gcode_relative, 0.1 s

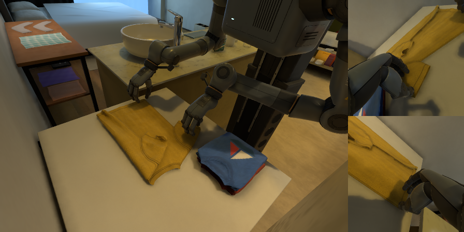R 421 -226 814, 2 0 -100, 98 21 2, 32, tips 16 22 124, 26 71 125, 6 71 125, -15 72 121. L 300 28 812, 0 1 -100, -98 -22 0, 39, tips 16 -19 124, 26 -75 125, 6 -75 124, -15 -75 121. Base. Camera 615 430 1274, -38 -67 -64, -89 45 6

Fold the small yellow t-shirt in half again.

T1 G91 G1 X0.2 Y-0.1 Z-2.6 A0.2 B-0.6 C0.0 S32.2
T2 G91 G1 X0.4 Y0.9 Z-3.3 A0.0 B0.0 C0.0 S39.5
